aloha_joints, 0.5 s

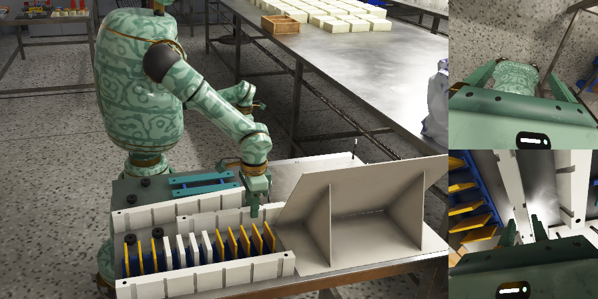R joints 42 114 -74 101 122 -57 0, 244 -625 855, 1 0 -100, 1 100 0, 33. L joints 26 -8 -36 94 61 -145 96, 411 13 736, 0 0 -100, 0 -100 0, 110. Torso joints 277. Base. Camera -66 -1527 1545, 22 85 -47, 97 -25 1
[0.457, -0.132, -0.630, 1.637, 1.073, -2.526, 1.671, 1.00, 0.729, 1.991, -1.291, 1.771, 2.133, -0.989, 0.004, 0.30, 0.277, 0.000, 0.000, 0.000]

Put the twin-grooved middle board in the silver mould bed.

[0.457, -0.132, -0.631, 1.636, 1.072, -2.526, 1.670, 1.00, 0.711, 1.953, -1.307, 1.754, 2.095, -0.957, 0.015, 0.00, 0.277, 0.000, 0.000, 0.000]
